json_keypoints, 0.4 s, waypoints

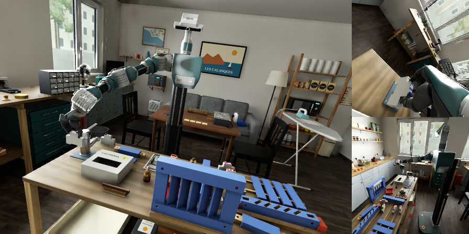R 551 -489 170, -33 8 -94, -24 -97 0, 25, tips 15 19 124, 16 73 125, 6 45 63, -10 42 56, -22 42 51. Base. Camera 1298 -55 546, -96 4 -29, -1 99 14
{"arm": {"points": [590.6, -499.3, 283.2, 556.6, -467.3, 170.3, 545.8, -511.4, 170.2], "thumb": [15.2, 18.7, 124.3], "index": [15.8, 73.1, 125.2], "middle": [6.2, 45.1, 62.9], "ring": [-10.1, 42.2, 56.1], "little": [-21.9, 41.9, 51.2]}, "base": [0.0, 0.0, 0.000]}

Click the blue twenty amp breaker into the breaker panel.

{"arm": {"points": [571.1, -367.6, 297.3, 528.7, -358.8, 184.4, 534.0, -388.7, 184.1], "thumb": [16.3, 36.2, 121.1], "index": [17.5, 56.2, 121.2], "middle": [6.2, 44.4, 62.5], "ring": [-10.6, 41.7, 56.6], "little": [-21.2, 41.0, 51.9]}}
